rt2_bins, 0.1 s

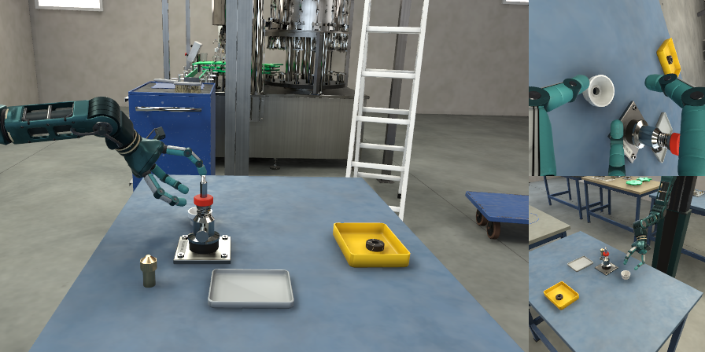R 620 76 91, 80 -4 -60, 26 -88 40, 76, tips 0 -46 153, 41 23 153, -40 23 153. Base. Camera 646 -929 416, 14 95 -28, 99 -14 3

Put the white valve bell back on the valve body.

0 133 128 122 128 128 128 123 128 128 128 128 128 128 128 128 128 128 128 128
